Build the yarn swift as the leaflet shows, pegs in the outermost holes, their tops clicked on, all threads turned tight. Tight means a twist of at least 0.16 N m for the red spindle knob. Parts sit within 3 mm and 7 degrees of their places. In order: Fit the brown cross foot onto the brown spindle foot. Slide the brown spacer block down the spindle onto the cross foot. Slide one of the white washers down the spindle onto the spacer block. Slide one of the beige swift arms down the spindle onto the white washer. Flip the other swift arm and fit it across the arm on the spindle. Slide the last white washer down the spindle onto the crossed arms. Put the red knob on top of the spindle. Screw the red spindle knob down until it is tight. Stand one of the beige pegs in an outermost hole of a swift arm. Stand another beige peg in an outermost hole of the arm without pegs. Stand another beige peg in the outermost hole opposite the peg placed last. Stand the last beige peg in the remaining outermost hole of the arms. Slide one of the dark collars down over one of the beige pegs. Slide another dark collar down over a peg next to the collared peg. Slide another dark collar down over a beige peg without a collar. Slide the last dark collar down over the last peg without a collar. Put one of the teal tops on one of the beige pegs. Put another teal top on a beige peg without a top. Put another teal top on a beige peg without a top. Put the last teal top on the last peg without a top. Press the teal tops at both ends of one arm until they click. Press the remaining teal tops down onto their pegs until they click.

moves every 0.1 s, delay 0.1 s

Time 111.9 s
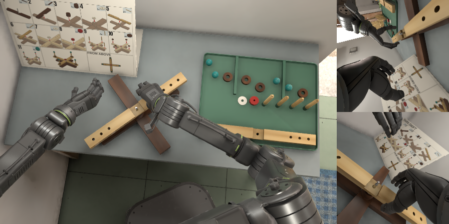C575 R488757327490599505443491582056t513505605i517573606m503574605r490574602l477575592e572719270 L443739332486551585401498485050t513492604i518430606m503430605r490429602l477427591e397678234

R570492479498518498500
R574501478498519498500
R575506478498519498500
R576508478498520498500
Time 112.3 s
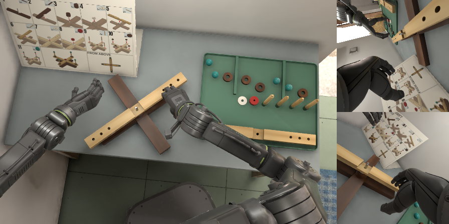C575 R509754321492600504459493591056t513505605i517574606m503574605r490574602l477575592e586717262 L443739332486551585401498485050t513492604i518430606m503430605r490429602l477427591e396678234

R576508478498520498500
R576508478498520498500
R576508478498519498500
R576508478497519498500e540467462
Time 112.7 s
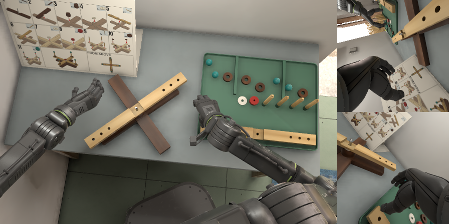C575 R532757315494600503479495598056t513505605i517574606m503574605r490574602l477575592e601711249 L443739332486551585401498485050t513492604i518430606m503430605r490429602l477427591e397678234

R576509478497519498500e536465463
R576510478497520498500e531465463
R573512479498519498500
R560515483498516499500
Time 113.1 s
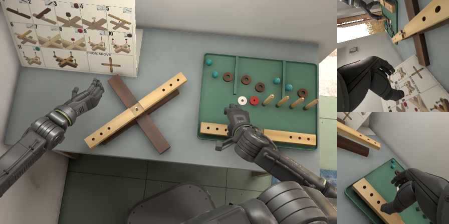C575 R555760308496600501499499600056t513505605i517574606m503574605r490574602l477575592e613701237 L443739332486551585401498485050t513492604i518430606m503430605r490429602l477427591e397678234

R544517487499511499500
R526514492
hold
hold
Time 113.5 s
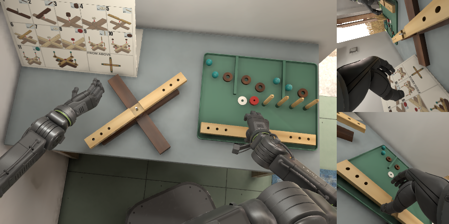C575 R569764305496600500510500599056t513505605i517574606m503574605r490574602l477575592e616695229 L443739332486551585401498485050t513492604i518430606m503430605r490429602l477427591e397678234

R502501498500501499500
hold
hold
R500506499t500503500i500499500m500497500r500497500l500498500
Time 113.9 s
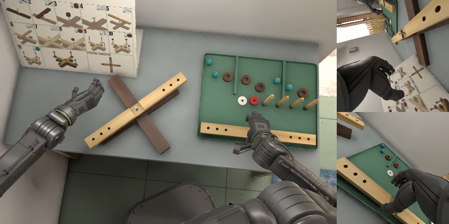C575 R570765304497600500511500599056t513505605i517574606m503574605r490574602l477575592e616695228 L443739332486551585401498485050t513492604i518430606m503430605r490429602l477427591e397678234

R500513499t500505500i500496500m500495500r500495500l500495500
R500521499t500505500m500495500r500495500
R500525499500501500500t500504500i500496500
R500523499t500503500i500499500m500499500r500498500l500499500
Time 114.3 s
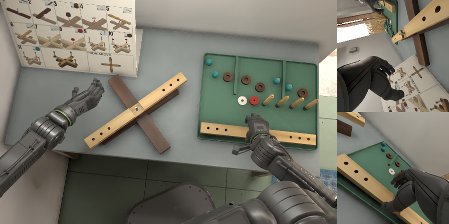C575 R569769304497600500511500599048t513509605i517570606m503569605r490570602l477570592e615696228 L443739332486551585401498485050t513492604i518430606m503430605r490429602l477427591e397678234

R500519498t500512499i500495500m500497500
R500512499t500502500i500498500m500499500
Rt500498500i500499500
Rt500494500m500501500
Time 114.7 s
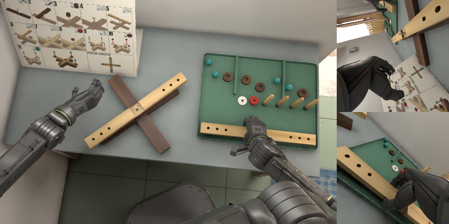C575 R569775304497600500512500599039t513515604i517567606m503567605r490568602l477570592e612700227 L443739332486551585401498485050t513492604i518430606m503430605r490429602l477427591e397678234

Rt500497500
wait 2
Rt500505500i500495500m500495500r500495500l500495500 Lt500506500i500495500m500494500r500495500l500496500
Li500494500r500494500l500495499
Rt500505500i500494500m500495500r500495500l500495500 Lt500505500m500495500
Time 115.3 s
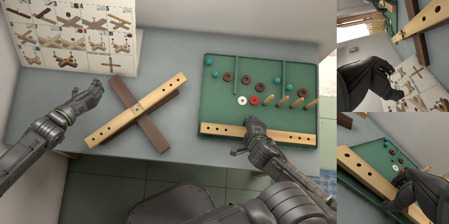C575 R570775304497600500512500599042t513512604i517566606m503567605r490567602l477569592e611700227 L443739332486551585401498485052t513493604i518428606m503428605r490428602l476426591e397678234

Rt500504500i500494500m500495500r500495500l500495500
Rt500501500i500498500m500495500r500495500l500495500
Ri500498499m500499500r500494500l500494500
Rt501513497i500493498m500499499r500499500
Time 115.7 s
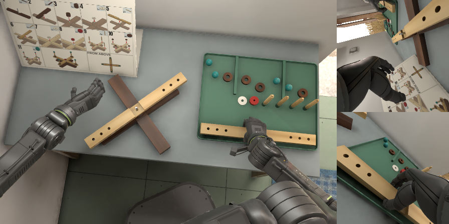C575 R570775304497600500512500599033t513515605i517561606m503561606r490561602l477562592e611700227 L443739332486551585401498485061t513498604i518424606m503424605r490423602l476422590e397678234

Rt502525493i500488497m500496498r500498499
Rt502531490i500485496m500493498r500496499
Ri500484496
R500495499i499482495m501491497l500498500 L501499500498499500500
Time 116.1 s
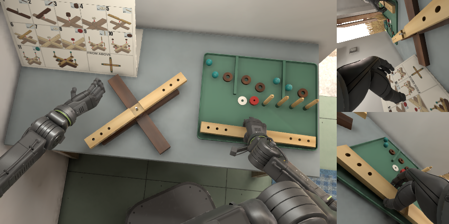C575 R570775304497600500512500599031t513517604i518560605m503561605r489561602l477558592e611700227 L443739332486551585401498485062t513498604i518424606m503424605r490423602l476422590e397678234

R500489499e507493503 L504498501495496499500
R500477499 L507497503490493498500
R500462499t502529490i500483495m500492498 L509495504486489496500
R500446499 L509494505483487494500
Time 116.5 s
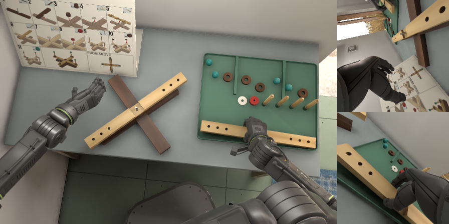C575 R570773304497600500512500599030t514517604i517560605m504560605r489560603l477556592e613698227 L444739333484555582402498482062t513498604i518424606m503424605r490423602l476422590e398681233

R500434499 L509494505481486492500
R499427500e525466508 L509494506481485490500
R497424501500499501500e524465511 L510494506481485488500
R494429505500500503500e520471515 L510494506482486486500
